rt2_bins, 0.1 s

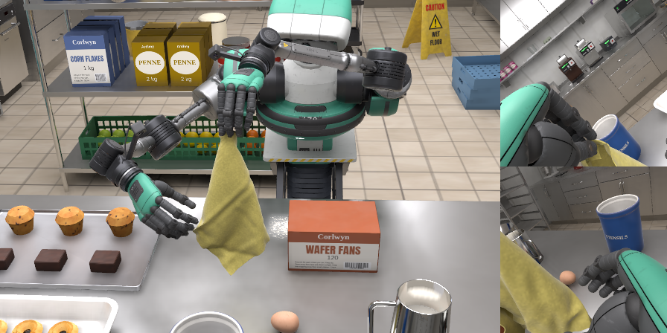R 656 -252 181, -13 82 -56, 98 19 5, 57, tips 15 10 124, 21 83 125, 4 83 125, -13 83 121, -28 85 109. L 638 -168 366, 51 -14 -85, -82 23 -53, 0, tips 14 -38 125, 20 -52 126, 4 -51 125, -12 -47 122, -28 -49 109. Camera 1702 -12 872, -87 -9 -48, -8 100 -4

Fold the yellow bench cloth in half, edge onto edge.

0 128 134 123 128 128 131 121 128 130 128 128 126 128 128 126 128 128 126 128 128 126 128 128 128 128 128 128 128 255 128 128 128 128 128 128 128 128 128 128 128 128 128 128 128
